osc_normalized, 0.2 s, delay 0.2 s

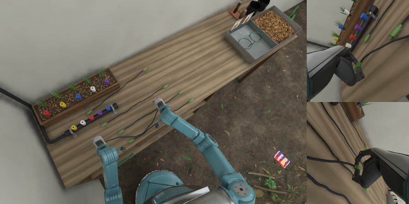R 617 -122 54, 13 -33 -94, 97 25 4, 0, tips 16 36 105, 26 57 108, 6 43 63. L 486 300 49, -8 28 -96, -96 -29 0, 2, tips 18 -34 105, 18 -58 107, 6 -44 63. Base. Camera 308 102 1047, 33 -17 -93, -31 -95 7

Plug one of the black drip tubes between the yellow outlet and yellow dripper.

[-0.052, 0.059, 0.156, 0.175, -0.073, -0.110, 1.00, 0.010, -0.001, -0.001, 0.000, 0.000, 0.000, 0.000, 0.000, 0.000, 0.178, -0.080, 0.056, -0.206, -0.063, 0.000, 1.00, 0.001, -0.028, -0.016, 0.006, 0.025, -0.018, 0.000, 0.000, 0.000, 0.000, 0.000, 0.000]
